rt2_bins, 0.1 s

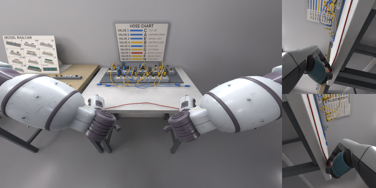R 608 -301 862, 26 -74 -62, 93 1 38, 0, tips 20 45 152, 25 72 154, 8 54 88. L 609 291 863, 25 74 -63, -93 0 -37, 0, tips 20 -45 152, 25 -72 154, 9 -54 85. Base. Head 0 40. Camera 254 0 1272, 77 0 -64, 0 -100 0

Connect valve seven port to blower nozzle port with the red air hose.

0 128 128 128 128 128 128 254 128 128 128 128 128 128 128 128 127 128 128 128 128 128 128 255 128 128 128 128 128 128 128 128 128 128 128 128 128 128
